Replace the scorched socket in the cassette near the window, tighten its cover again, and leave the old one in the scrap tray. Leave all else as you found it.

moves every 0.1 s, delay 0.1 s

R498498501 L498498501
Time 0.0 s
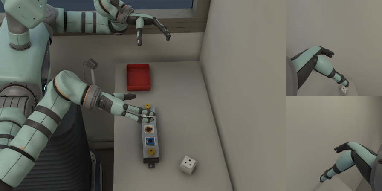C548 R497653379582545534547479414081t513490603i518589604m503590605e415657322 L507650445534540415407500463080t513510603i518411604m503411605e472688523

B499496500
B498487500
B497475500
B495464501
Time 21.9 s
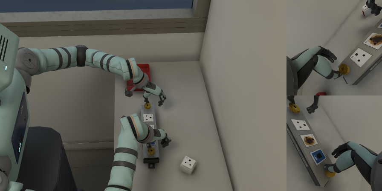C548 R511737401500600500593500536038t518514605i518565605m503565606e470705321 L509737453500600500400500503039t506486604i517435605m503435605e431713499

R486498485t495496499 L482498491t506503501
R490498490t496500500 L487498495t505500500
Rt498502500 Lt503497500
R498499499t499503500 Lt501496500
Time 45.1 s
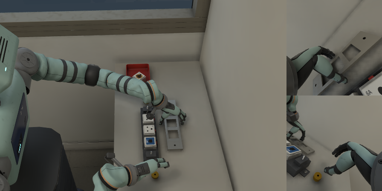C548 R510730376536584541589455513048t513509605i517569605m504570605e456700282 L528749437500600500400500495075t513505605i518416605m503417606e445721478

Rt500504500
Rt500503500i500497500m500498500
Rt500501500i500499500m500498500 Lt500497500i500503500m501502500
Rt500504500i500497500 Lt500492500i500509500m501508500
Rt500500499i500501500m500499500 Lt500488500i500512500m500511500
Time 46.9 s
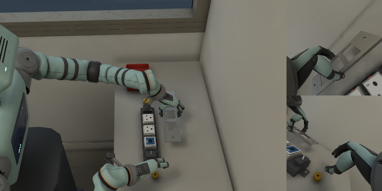C548 R510730376536584541589455513040t512513604i517565605m504565605e456700282 L526734436500600500400500495052t512493604i518428605m503427605e447717478

L459499475
L468504480
L479509487
L489507493
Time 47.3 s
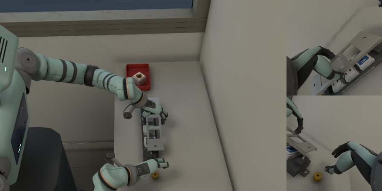C548 R510730376536584541589455513040t512513604i517565605m504565605e456700282 L508733425501600500400501495052t512493604i518428605m503427605e444722478

L496503498
hold
Lt503476497
hold
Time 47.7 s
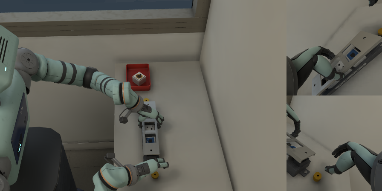C548 R510730376536584541589455513040t512513604i517565605m504565605e456700282 L505736423500600500400500495052t512493604i518428605m503427605e442724477

hold
L498499500
L498502501499499500500
L498503502498499500500
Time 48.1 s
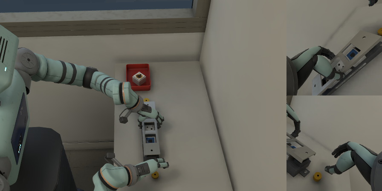C548 R510730376536584541589455513040t512513604i517565605m504565605e456700282 L505736423500600500400500495052t514493605i518428605m503428605e442724477

L499502501
L499501501
L498500500
L499499499
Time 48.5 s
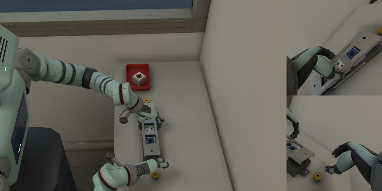C548 R510730376536584541589455513040t512513604i517565605m504565605e456700282 L505738424500600498400500495052t514493605i518428605m503428605e441725478

hold
L500499500
L499501500
L498503500
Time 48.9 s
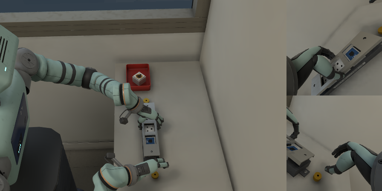C548 R510730376536584541589455513040t512513604i517565605m504565605e456700282 L505738423500600498400500495052t513493605i518428605m503428605e441725478

L498503500
L499502500
L499501500
L499500500
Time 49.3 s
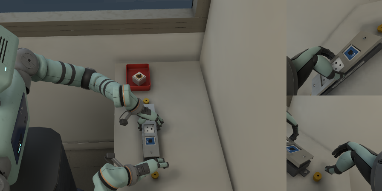C548 R510730376536584541589455513040t512513604i517565605m504565605e456700282 L505740423500600498400500495052t513493605i518428605m503428605e440726478

L499501500t501476496m500507499
L499502500
L499503500
hold
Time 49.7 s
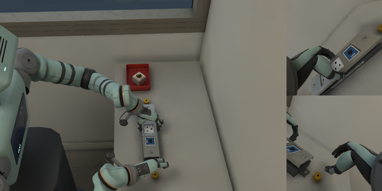C548 R510730376536584541589455513040t512513604i517565605m504565605e456700282 L505741423500600498400500495052t513493605i518428605m503428605e440726478

L499503500
hold
L500499500500500500500
L499498500
hold
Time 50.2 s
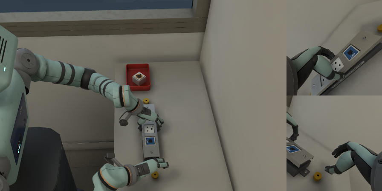C548 R510730376536584541589455513040t512513604i517565605m504565605e456700282 L505741423500600498400500495052t513493604i518428605m503428605e440726478

hold
hold
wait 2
L500499501500500501500
L501499501500499502500
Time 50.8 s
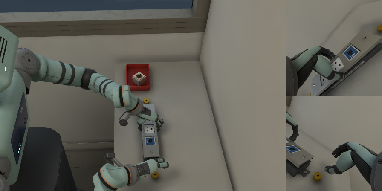C548 R510730376536584541589455513040t512513604i517565605m504565605e456700282 L505741423500600498400500495052t513493604i518428605m503428605e440726478

L500499500
L499497499
L498497499
L497498500
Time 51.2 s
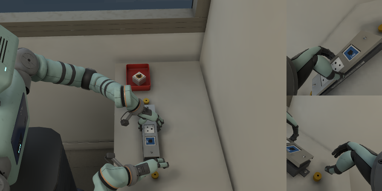C548 R510730376536584541589455513040t512513604i517565605m504565605e456700282 L505741423498600498400498494052t512493604i518429605m503428605e441726477

L496499501
L498499502
hold
L500498501
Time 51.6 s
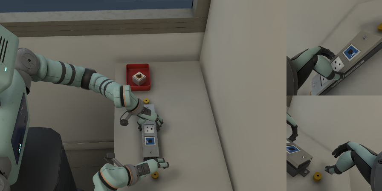C548 R510730376536584541589455513040t512513604i517565605m504565605e456700282 L505741424498600498400498494052t512493604i518428605m503427605e440726478

L501498500
hold
L499499499
hold
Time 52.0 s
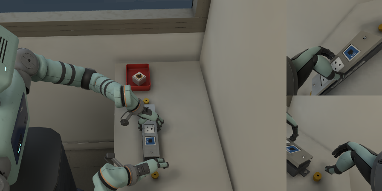C548 R510730376536584541589455513040t512513604i517565605m504565605e456700282 L505741424498600498400498494052t512493604i518428605m503427605e440726478

L498499499
L498500500
L499501501
L499501501
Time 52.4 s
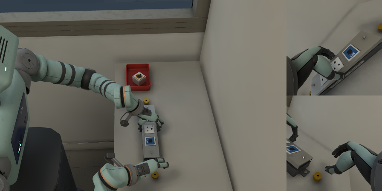C548 R510730376536584541589455513040t512513604i517565605m504565605e456700282 L505742423499600498400498494052t512493604i518428605m503427605e440726477

hold
L499501500
hold
hold
R499502501497499502500 Lt502483499i499511500m500505500
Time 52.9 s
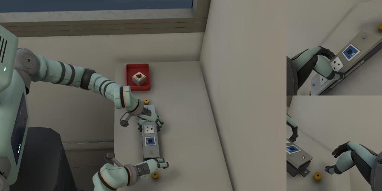C548 R510730376536584541589455513040t512513604i517565605m504565605e456700282 L505742423499600498400499494052t512493604i518428605m503427605e440726478

R500504502494498505500 L499500500t501495500i500503500m500502500
R500504503493498505500 L499499501t500501500i500499500m500499500
R500505503492498505500 L499499501t500501500i500499500m500499500
R500505503492498506500 L499498500t500501500i500498500m500498500
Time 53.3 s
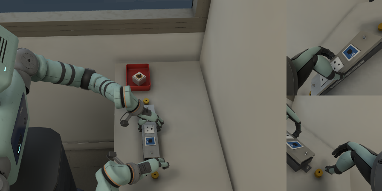C548 R510733376530589534591462519040t512513604i517565605m504565605e458698284 L505742424499600498400499494055t513495604i518427605m503427605e440726478

R499504503493498506500 L499495501t500502500i500498500m500497500
R499504502493498505500 L498483505499501499500t500507500i500494500m500494500
R500505502493498505500 L497473512498502496500t500510500i500493500m500493500
R500505503493498506500 L496477527497503492500t500506500i500495500m500496500
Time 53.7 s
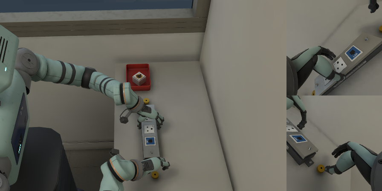C548 R510736377521595525593473525040t512513604i517565605m504565605e462694287 L505737425500600497400500495064t513499604i518423605m503422605e440725478

R499505504492497506500 L495487541496504489500t500501500
R499504504492497505500 L495492547495505488500
R499505503493498505500 L495494548496504490500
R499505502493498505500 L496499547500502498500
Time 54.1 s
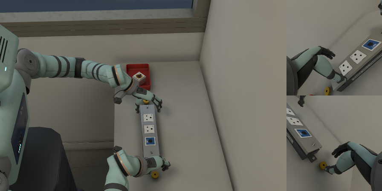C548 R510739378512598514594484531040t512513604i517565605m504565605e465691291 L504732443515598490401515501071t513503605i518419605m503419605e428724493

R500505502493498505500 L498504545505501508500
R501506501493498506500 L499508544507500513500
R501505502493498505500 L499511540507500513500
R499503501495499504500 L498518527505500508500
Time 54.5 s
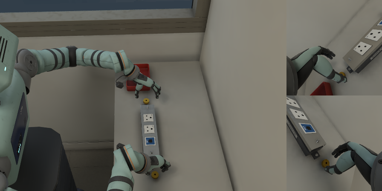C548 R510742379503600504593496535040t512513604i517565605m504565605e468689296 L503735463504600496400504503070t513502605i518419605m503419605e420717504

R498501501497499502500 L498522512
L498516503
L498507499
hold
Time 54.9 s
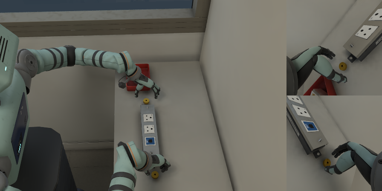C548 R510743380500600500593500537040t512513604i517565605m504565605e469688299 L503743468499600499400499503070t513502605i518419605m503419605e417717505

hold
hold
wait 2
R499499498
hold
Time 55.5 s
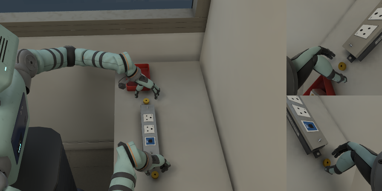C548 R510743380500600500593500537040t512513604i517565605m504565605e469688299 L503743468499600500400499503070t513502605i518419605m503419605e417718505

L499498498
hold
hold
hold
R499506499 L500506499t500495500i500506500m500506500
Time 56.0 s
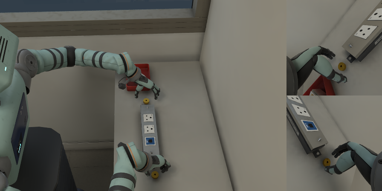C548 R510743379500600500593500537040t512513604i517565605m504565605e469688298 L503743468499600500400499503070t513502605i518419605m503419605e417718505

R499514499e500506503 L500514498t500489500i500511500m500512500
R499514500 L499514498t500488500i500512500m500512500
R499509499 L499509499t500489500i500510500m500507500
R498504499 L499504499t500496500i500505500m500505500
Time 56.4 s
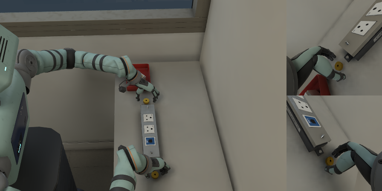C548 R510748379500600500593500537040t512513604i517565605m504565605e469690299 L503748467499600499400499503052t513494605i518429605m503429605e416720503

L499500499t500497500i500503500
Li500502500m500501500
Lt500491499i500507499m500503499
Rt500503500i500497500m500497500 Lt500497500i500503500m500504500
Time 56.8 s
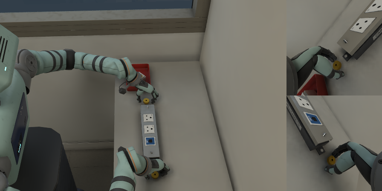C548 R509749379500600500593500537040t512513604i517565605m504565605e469691299 L503750467499600500400499503042t513489605i518434605m503433605e416721503

Rt500508500i500492500m500492500 Lt500493500i500507500m500509500
Rt500512500i500488500m500488500 Lt500490500i500510500m500511500
Rt500511500i500489500m500489500 Lt500493500i500506500m500506500
Rt500503500i500498500m500499500 Lt500494499i500504499m500501500
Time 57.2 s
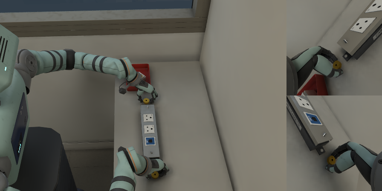C548 R509749379500600500593500537031t513517604i517561605m504561605e469691299 L503750467499600500400499503030t513483605i518440605m503439605e416721503

Rt501506498i500497498m500501499 Lt501492497i499505498m500500499
Rt501510497i500495498m500500499 Lt501491497i499506498
Rm500498499 Lt501490497i499508498m500503499
R499496500t501509498i500492498m500496499 L499495499t501491498e503502497
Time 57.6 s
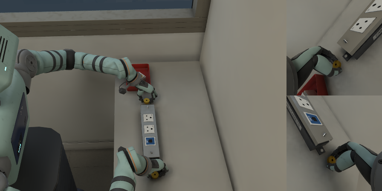C548 R509749379500600500593500537022t513522604i518557605m504556605e469691299 L503750467499600500400499503022t513478604i518443605m503443605e416721503

R499484500 L499484499
R499471500 L499473498
R498464506t501509498 L500465494i500508498
R497465513 L500463487
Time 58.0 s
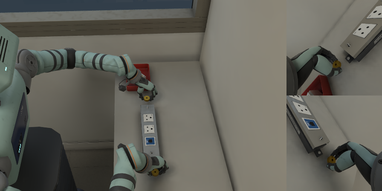C548 R510743379500600500593500537020t513523604i518556605m503555605e469688298 L503744467500600500400500503021t513478604i517444605m503444604e417719504

R495477523 L501475477
R494490530 L502490470
R494498532 L502498468
R495501528500500500500 L501500472
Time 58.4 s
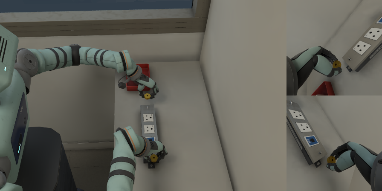C548 R508734387500600500593500537020t513523604i518556605m503555605e473683307 L504734460500600500400500503021t513478604i518444605m503444604e425715502

R495501516 L499500482500500500500
R497499504
hold
hold
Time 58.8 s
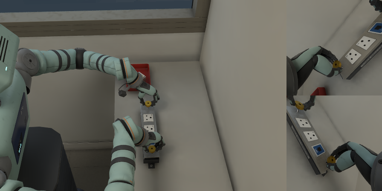C548 R507735397500600500593500537020t513523604i518556605m503555605e475684314 L504735451499600500400499502021t513478604i518444605m503444604e429716499

hold
L500499500
hold
R499499499 L498499499
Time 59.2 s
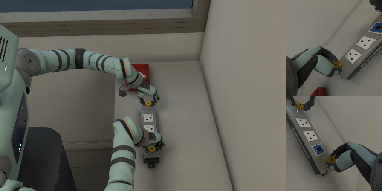C548 R507735397500600500593500537020t513523604i518556605m503555605e475684314 L504735451499600500400499503021t513478604i518444605m503444604e429716499

R499501499 L497500498
R499502499 L498501499
R498502499 L498501500
L498501499
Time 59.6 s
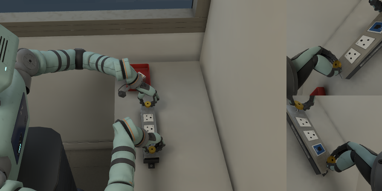C548 R507736397500600500593500537020t513523604i518556605m503555605e475684314 L504736451499600500400499503021t513478604i518444605m503444604e429716499

R499500498
L500499499
R500500499
R500501500 L500499499
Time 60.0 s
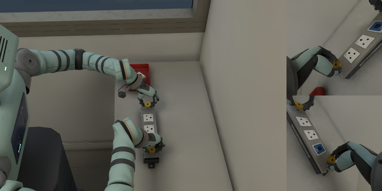C548 R507736397500600500593500537020t513523604i518556605m503555605e474685314 L504736451499600500400499503021t513478604i518444605m503444604e429717499

R499502499 L499501499
R499503499 L499502499
R499498499 L500497499
hold
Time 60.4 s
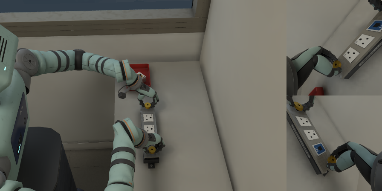C548 R507736397500600500593500537020t513523604i518556605m503555605e474685314 L504737450499600500400499503021t513478604i518444605m503444604e428717498

hold
hold
hold
hold
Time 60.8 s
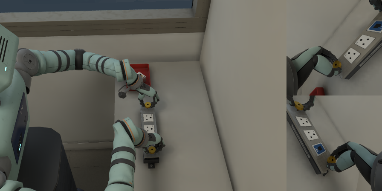C548 R507736397500600500593500537020t513523604i518556605m503555605e474685314 L504736450499600500400499503021t513478604i518444605m503445604e429717498

R499497499 L498495500
R499496499 L498493500
R499496499 L499494499
hold
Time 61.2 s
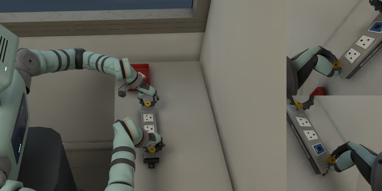C548 R507735397500600500593500537020t513523604i518556605m503555605e474684314 L504735451499600500400499503021t513478604i518444605m503445604e429716499

L499497499
hold
L499498499
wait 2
R498499500 L499499499
R498500500 L498500499501500499500
R498501500 L498501499
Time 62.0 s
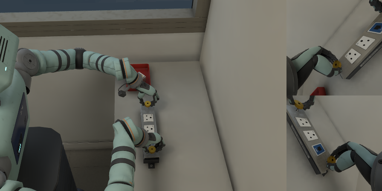C548 R507735397500600500593500537020t513523604i518556605m503555605e475684314 L504735450499600500400499503021t513478604i518444605m503445604e429716499

L498501499
R499500498 L499500499
hold
L500499499
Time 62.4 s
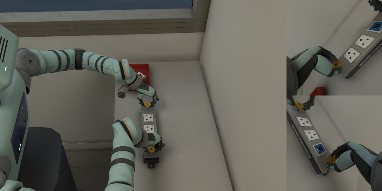C548 R506736397500600500593500537020t513523604i518556605m503555605e474685314 L504736450500600501400500503021t513478604i518444605m503445604e429717499

R500499500
R499501500 L499500500
R499501499t502511497i499494499 L498501500
R499502499 L499502499
